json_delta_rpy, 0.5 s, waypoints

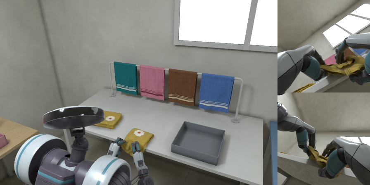R 645 -5 792, 78 63 -7, 5 5 100, 48, tips 21 23 153, 30 92 155, 6 92 155. L 631 77 824, 98 -1 -21, -21 1 -98, 0, tips 22 -44 153, 28 -67 155, 6 -63 154. Base. Camera -375 -598 1816, 79 42 -44, 45 -89 -4

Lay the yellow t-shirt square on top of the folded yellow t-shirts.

{"right": {"position": {"x": -10.5, "y": 0.1, "z": 10.2}, "rotation": {"roll": 0.0, "pitch": 0.0, "yaw": 0.1}, "grip": 0.16, "thumb": {"thumb_x": 1.0, "thumb_y": 16.4, "thumb_z": -2.4}, "index": {"index_x": 0.0, "index_y": -14.1, "index_z": -1.9}, "middle": {"middle_x": 0.0, "middle_y": -10.0, "middle_z": -1.2}}, "left": {"position": {"x": -0.1, "y": 0.0, "z": 0.0}, "thumb": {"thumb_x": 2.2, "thumb_y": -26.7, "thumb_z": -10.2}, "index": {"index_x": 0.5, "index_y": 18.8, "index_z": -7.9}, "middle": {"middle_x": 0.1, "middle_y": 6.5, "middle_z": -3.4}}, "base": {"forward": -0.1, "left": 0.0, "turn_left": 0.0}}
